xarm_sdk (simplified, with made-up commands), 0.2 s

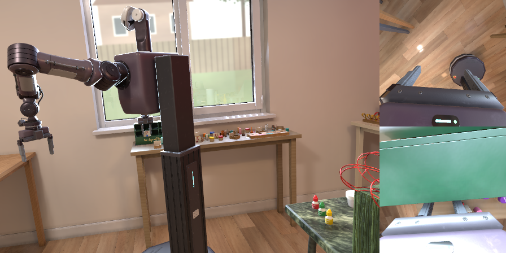R 578 -476 96, 5 -5 -100, -73 -68 0, 44. L 372 410 189, 0 0 -100, 0 -100 0, 110. Base. Camera -892 979 481, 58 -79 -17, -81 -58 -7
right.set_servo_cartesian([577.6, -476.5, 96.5, 179.9, -4.0, -46.8])
right.set_gripper_position(340)
left.set_servo_cartesian([371.7, 410.5, 188.9, 179.9, 0.1, 0.0])
left.set_gripper_position(850)
base.move(0.0, 0.0, 0.0)

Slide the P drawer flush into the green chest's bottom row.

right.set_servo_cartesian([577.8, -476.3, 96.2, 179.9, -3.9, -46.8])
right.set_gripper_position(311)
left.set_servo_cartesian([372.1, 410.6, 188.8, 179.9, 0.1, 0.0])
base.move(-0.1, -0.2, 0.0)
